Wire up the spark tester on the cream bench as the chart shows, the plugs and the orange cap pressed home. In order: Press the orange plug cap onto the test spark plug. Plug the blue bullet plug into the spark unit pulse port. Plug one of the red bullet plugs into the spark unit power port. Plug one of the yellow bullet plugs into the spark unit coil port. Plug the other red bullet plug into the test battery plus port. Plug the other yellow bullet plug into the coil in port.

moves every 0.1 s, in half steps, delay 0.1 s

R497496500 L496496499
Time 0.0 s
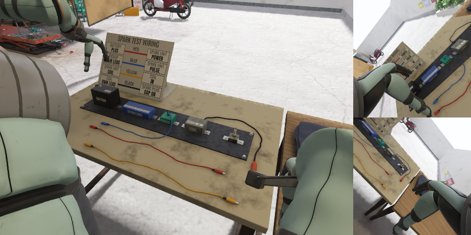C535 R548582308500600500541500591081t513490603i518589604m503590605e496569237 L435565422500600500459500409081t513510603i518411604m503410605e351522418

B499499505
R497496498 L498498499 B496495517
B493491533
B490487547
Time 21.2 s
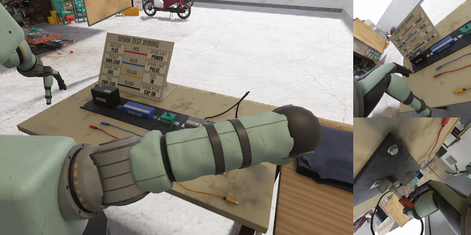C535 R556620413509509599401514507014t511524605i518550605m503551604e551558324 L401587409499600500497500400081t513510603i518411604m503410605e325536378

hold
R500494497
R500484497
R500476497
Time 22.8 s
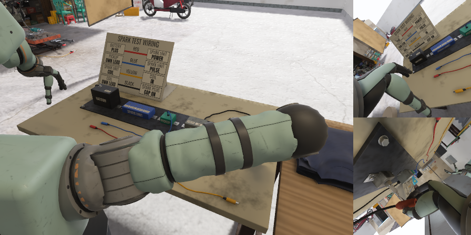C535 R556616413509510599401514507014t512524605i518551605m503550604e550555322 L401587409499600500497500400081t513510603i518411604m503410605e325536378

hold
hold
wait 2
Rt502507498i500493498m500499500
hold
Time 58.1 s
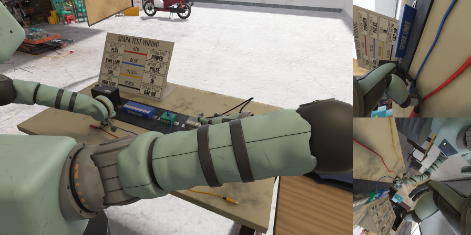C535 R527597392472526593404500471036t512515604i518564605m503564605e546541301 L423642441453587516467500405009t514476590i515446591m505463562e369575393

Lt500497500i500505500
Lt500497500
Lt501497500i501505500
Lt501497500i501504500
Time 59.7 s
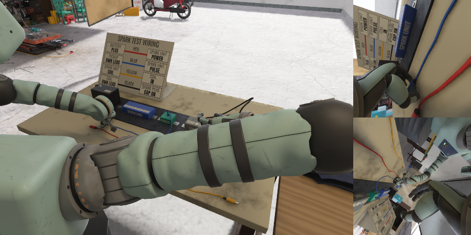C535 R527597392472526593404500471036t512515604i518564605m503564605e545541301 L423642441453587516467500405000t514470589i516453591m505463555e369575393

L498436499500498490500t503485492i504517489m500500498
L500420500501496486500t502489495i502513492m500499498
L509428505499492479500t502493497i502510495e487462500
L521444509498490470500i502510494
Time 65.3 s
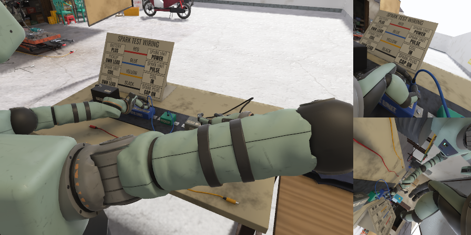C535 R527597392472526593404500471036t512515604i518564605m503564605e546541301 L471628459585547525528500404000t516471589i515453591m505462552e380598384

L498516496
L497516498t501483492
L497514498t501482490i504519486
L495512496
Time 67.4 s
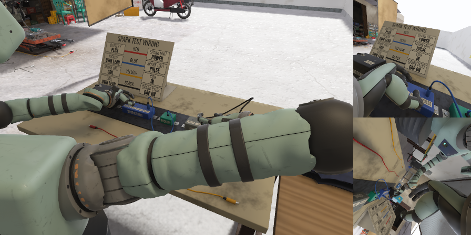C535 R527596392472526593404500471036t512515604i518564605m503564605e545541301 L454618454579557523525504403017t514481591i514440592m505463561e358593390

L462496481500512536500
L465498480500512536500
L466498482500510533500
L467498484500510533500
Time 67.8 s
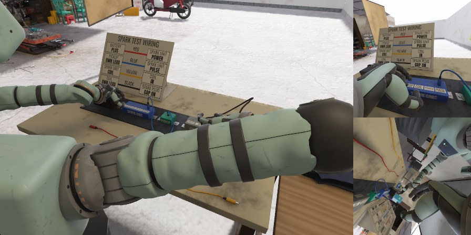C535 R527597392472526593404500471036t512515604i518564605m503564605e546541301 L445618449563576517515510402017t514481591i514440591m505463562e351583392

L469498484500512536500e495458506
L468500483500512536500e498458506
L469500481500510533500
L469500481500510533500
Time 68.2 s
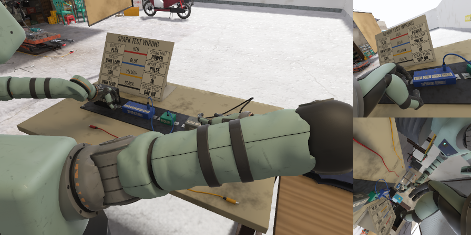C535 R527597392472526593404500471036t512515604i518564605m503564605e545541301 L437620446543589514503513401017t514481591i514440591m505463562e349575393

L468500483500510536500
L468500483500510536500
L471500482500510533500
L471502482500510533500
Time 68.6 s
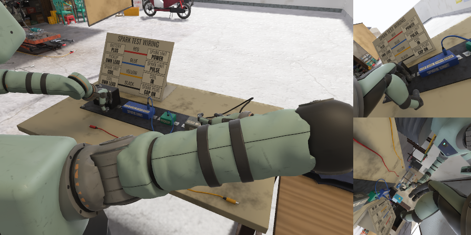C535 R527597392472526593404500471036t512515604i518564605m503564605e545541301 L429621442516598512491513401017t514481591i514440591m505463562e348568393

L469502481502510534500
L469502481502510534500
L469504481499510534500
L471506482500510533500e513480500
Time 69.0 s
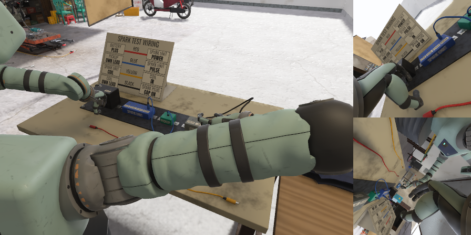C535 R527597392472526593404500471036t512515604i518564605m503564605e545541301 L422622439494599513481512403017t514481591i514440591m505463562e348564393

L472510484502510534500
L472516484502510534500
L478528486500510533500
L485538491500508530500
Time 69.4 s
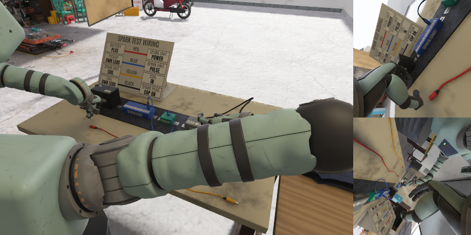C535 R527597392472526593404500471036t512515604i518564605m503564605e546541301 L415626435467593516469505405017t514481591i514440591m505463562e352562393

L492542494500506523500
L498540496501504516500
L500522497
L500504497
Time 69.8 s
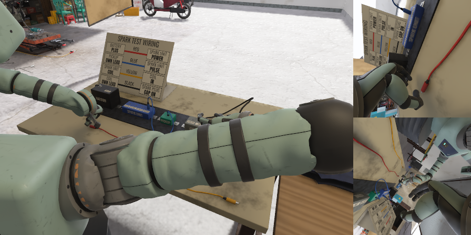C535 R527597392472526593404500471036t512515604i518564605m503564605e546541301 L413634434454587517465500406017t514481591i514440591m505463562e357566393

L497498498500502500500
hold
hold
L496516499
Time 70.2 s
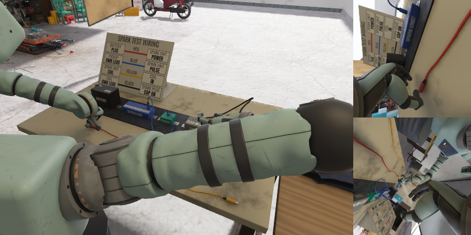C535 R527597392472526593404500471036t512515604i518564605m503564605e546541301 L413635434453587518464500407017t514481591i514440591m505463562e357566393

L492532501500502500500
L492530501
L494522498
L498510496
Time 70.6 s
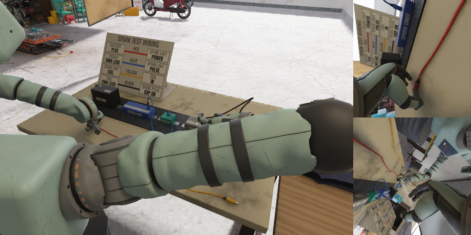C535 R527597392472526593404500471036t512515604i518564605m503564605e546541301 L412641435453587518464500407017t514481591i514440591m505463562e356570393

hold
L500500497
hold
Lt501498500i500502501
Lt501495500i500504501
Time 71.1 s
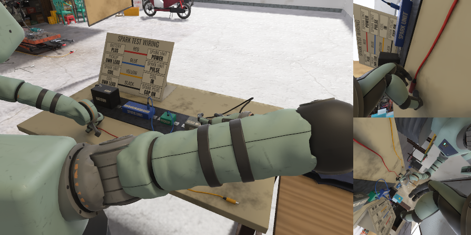C535 R527597392472526593404500471036t512515604i518564605m503564605e546541301 L412642435453587518464500407017t513481590i514440591m505463562e357571393

hold
Li501505500
Li501505500
Lt500499500i500505500
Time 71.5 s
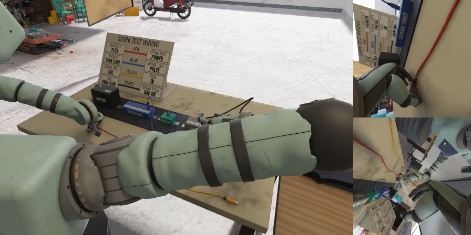C535 R527597392472526593404500471036t512515604i518564605m503564605e546541301 L412642435454587518464500407010t514476590i514444591m505463562e357571393

Lt500499500i500505500
Lt500498500i500505500
Lt500497500
Li500504500
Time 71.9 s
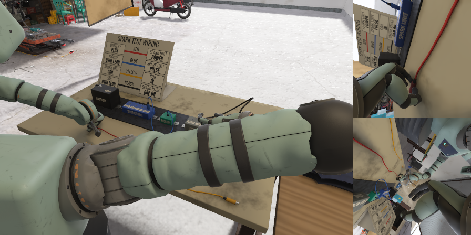C535 R527597392472526593404500471036t512515604i518564605m503564605e546541301 L412642435454587518463500407006t514475590i515449591m505463562e357571393

Lt501497500i501504501
Lt501497500
Lt501498499i501503499
Lt502489494i502510494m500500498
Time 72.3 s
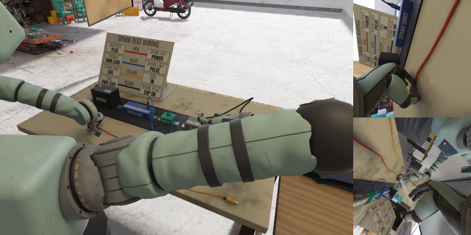C535 R527597392472526593404500471036t512515604i518564605m503564605e546541301 L412642435454587518463500407003t514473591i516451592m505463562e357571393

Lt502482489i503516488m500500497
Lt503481488i503518487
Lt503479487i503519486m500500497
hold
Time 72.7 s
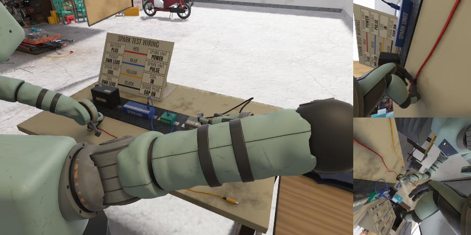C535 R527597392472526593404500471036t512515604i518564605m503564605e546541301 L412642435454587518463500407001t515471590i516452591m505463559e357571393

Li504519487m500500497
hold
hold
L496480499500500497500m500500498
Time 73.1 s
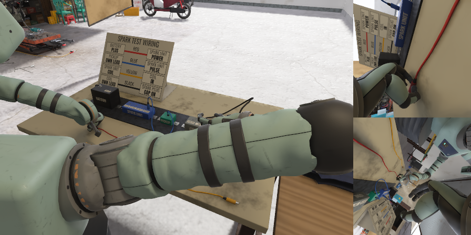C535 R527597392472526593404500471036t512515604i518564605m503564605e546541301 L412642435454587518463500407001t514471590i515452591m505463556e357571393

L496458499500498493500
L500434500500496490500t503483489i504517488m500500498e486458499
L504420501501494486500t502487493i503513492m500500498e484452498
L514428508500492477500t501491495i502510495m500500498e485466496
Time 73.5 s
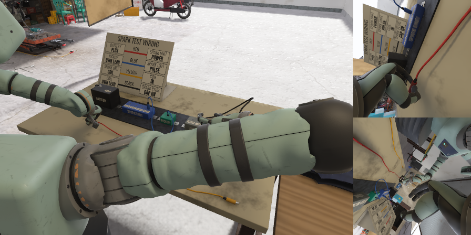C535 R527597392472526592404500471036t512515604i518564605m503564605e545541301 L413632435459589517465502406001t515471590i515452591m506463554e354566393

L523446516499490472500m500499498
L528462519500488467500
L530474520498488466500t501490494i502510493m500499500
L530482520500488467500t501487493i502512492
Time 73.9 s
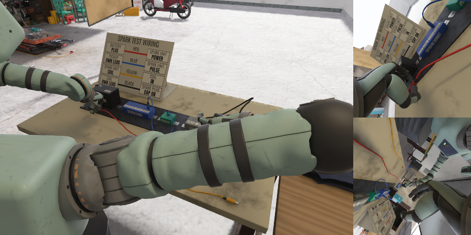C535 R527597392472526593404500471036t512515604i518564605m503564605e546541301 L419621439479597514474508404002t515471590i516452592m506462552e351561393

L530486520501488466500t501485492i503514490
L533488520501490466500t502483491i504516489
L533488520500490467500t502481489i504517487
L533488520500488467500t503480487i505519485
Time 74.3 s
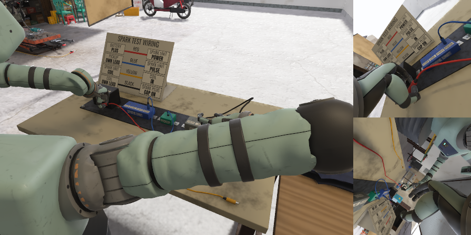C535 R527597392472526593404500471036t512515604i518564605m503564605e546541301 L427619444503599513486513402001t515471590i515453591m506462552e351564393

L533490520501488466500
L533490520501490466500
L534488518501490466500
L533490520501488466500
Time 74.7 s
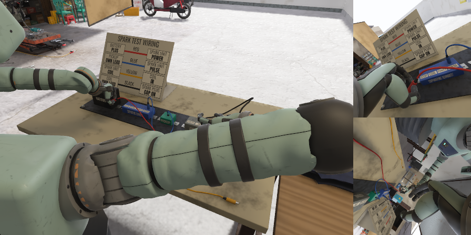C535 R527597392472526593404500471036t512515604i518564605m503564605e546541301 L436617449527595513498514401001t515470590i515453591m506462552e353569393

L533490520501488466500
L534490518501488466500e520522500
L534490518502488468500
L533490520502488468500
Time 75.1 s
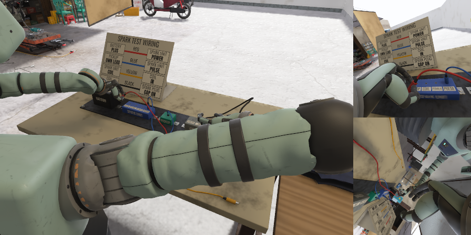C535 R527597392472526593404500471036t512515604i518564605m503564605e546541301 L445615454549586517511513401001t515470590i515453591m506462553e357574393

L534492518501488466500
L532494517501488466500
L532496517501488466500
L534502518501488466500
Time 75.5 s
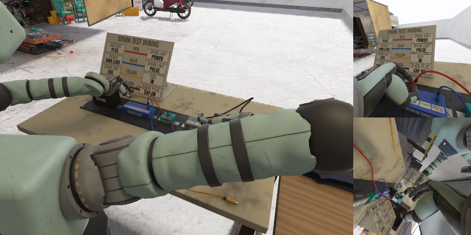C535 R527597392472526593404500471036t512515604i518564605m503564605e545541301 L455614459569569522524507403000t515470590i515453591m506462553e364582392

L534510518502490468500
L527526514501492473500
L520538507501492478500e532538484
L512536501502494484500
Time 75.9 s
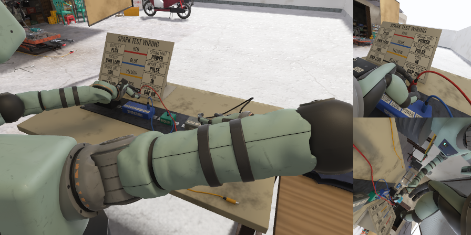C535 R527597392472526593404500471036t512515604i518564605m503564605e545541301 L462619463580554527532501405000t515470590i515453591m506462553e371591389

L506528499502496491500
L501514498501498496500t502485491i504516488
Lt501489494i503513491m500500499
Lt501493497i502510494
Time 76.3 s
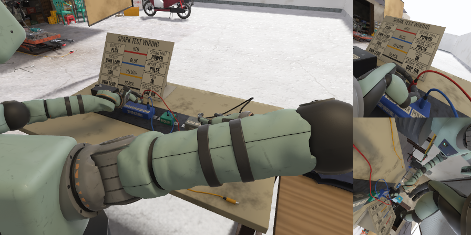C535 R527597392472526593404500471036t512515604i518564605m503564605e545541301 L463623463582550529533500406001t514470590i515453591m506462552e373594388

hold
hold
hold
hold
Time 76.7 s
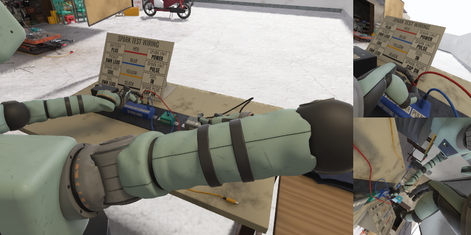C535 R527597392472526593404500471036t512515604i518564605m503564605e545541301 L463623463582550529533500406002t514472590i517453591m506462552e373594388

L500494497
hold
hold
L497496498
hold
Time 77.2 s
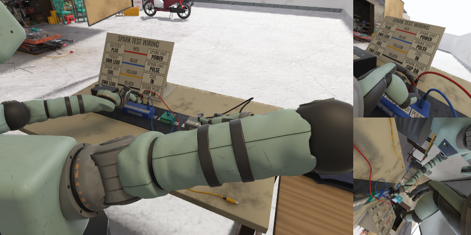C535 R527597392472526593404500471036t512515604i518564605m503564605e545541301 L463623463582550529533500406002t514472590i517453591m506462552e373594388

L498498496
L502504494498500496500
L503508492499500494500
L499508494500500497500
L498508496
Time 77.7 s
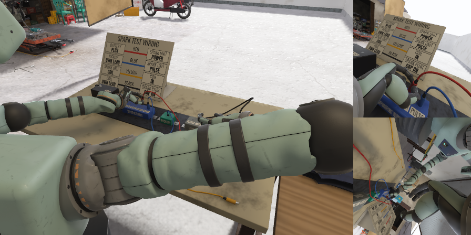C535 R527597392472526593404500471036t512515604i518564605m503564605e545541301 L464624463583548529533499406002t514472590i517453591m506462552e374596387

L497506498
L497506498
L497506498t503491496m500500501
L497504498
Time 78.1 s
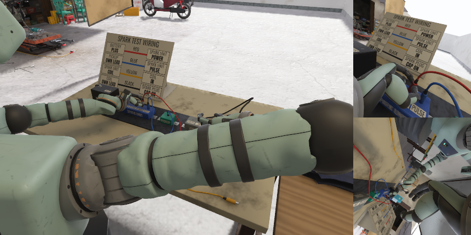C535 R527597392472526593404500471036t512515604i518564605m503564605e545541301 L464627462583548528533498406002t514472590i517453591m506462552e374597386

L494500498
L493498500t502489495i500511492
L490498500t502486493i501513490
Lt503484492i502515489
